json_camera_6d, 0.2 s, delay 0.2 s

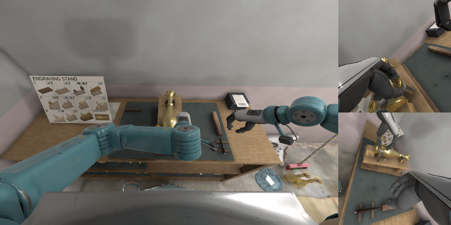R 291 72 502, 0 62 79, -76 -51 40, 16, tips 16 31 124, 24 62 125, 7 62 125. L 57 70 496, -1 47 88, -1 88 -47, 25, tips 15 -26 125, 24 -66 126, 6 -66 126. Base. Head 0 52. Camera 642, 0 -61 -79
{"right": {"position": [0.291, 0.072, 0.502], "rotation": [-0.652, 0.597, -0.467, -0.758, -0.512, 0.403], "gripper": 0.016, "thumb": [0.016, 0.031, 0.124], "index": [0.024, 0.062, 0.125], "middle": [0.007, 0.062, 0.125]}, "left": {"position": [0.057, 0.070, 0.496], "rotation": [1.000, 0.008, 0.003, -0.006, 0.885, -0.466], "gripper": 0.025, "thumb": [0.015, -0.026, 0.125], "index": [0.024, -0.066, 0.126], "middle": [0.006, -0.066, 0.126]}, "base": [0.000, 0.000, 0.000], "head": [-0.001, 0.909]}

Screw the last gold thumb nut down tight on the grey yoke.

{"right": {"position": [0.291, 0.072, 0.502], "rotation": [-0.652, 0.597, -0.467, -0.758, -0.512, 0.403], "gripper": 0.016, "thumb": [0.015, 0.030, 0.124], "index": [0.024, 0.062, 0.125], "middle": [0.007, 0.062, 0.125]}, "left": {"position": [0.057, 0.070, 0.497], "rotation": [0.955, 0.265, -0.135, -0.297, 0.845, -0.445], "gripper": 0.007, "thumb": [0.018, -0.056, 0.113], "index": [0.022, -0.051, 0.121], "middle": [0.005, -0.051, 0.119]}, "base": [0.000, 0.000, 0.000], "head": [-0.001, 0.909]}
